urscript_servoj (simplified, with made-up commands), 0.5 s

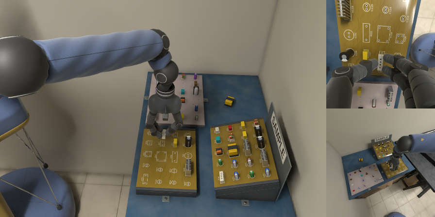R joints 20 126 -32 119 -67 26 -22, 407 -719 82, -1 2 -100, -65 76 2, 8, tips 0 -17 177, 15 15 178, -15 14 179. Torso joints 548. Base. Camera -195 -1270 928, 55 50 -67, 68 -73 0
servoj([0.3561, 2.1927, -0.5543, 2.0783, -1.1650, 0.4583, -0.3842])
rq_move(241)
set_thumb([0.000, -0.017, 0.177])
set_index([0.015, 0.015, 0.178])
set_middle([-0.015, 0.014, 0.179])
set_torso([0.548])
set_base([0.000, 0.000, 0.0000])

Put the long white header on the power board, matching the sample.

servoj([0.5676, 2.3326, -0.8701, 2.1281, -1.0995, 0.4546, -0.5662])
rq_move(255)
set_thumb([0.000, -0.013, 0.176])
set_index([0.015, 0.012, 0.177])
set_middle([-0.015, 0.011, 0.178])
set_base([0.000, 0.000, 0.0002])
